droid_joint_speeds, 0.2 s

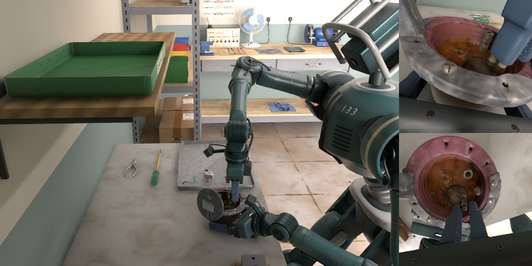R joints 107 6 -113 93 -73 69 91, 417 29 99, 0 0 -100, -20 -98 0, 13. L joints 1 26 -33 116 -151 28 -5, 449 35 24, 70 -65 -29, -68 -74 2, 99. Torso joints 352. Base. Camera 568 956 703, -4 -92 -39, -100 5 -1

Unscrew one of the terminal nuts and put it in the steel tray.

[0.09, -0.05, -0.11, -0.01, 0.11, -0.11, 1.58, 0.88, 0.00, 0.00, 0.00, 0.00, 0.00, 0.00, 0.00, 0.19, 0.000, 0.000, 0.000, 0.00]
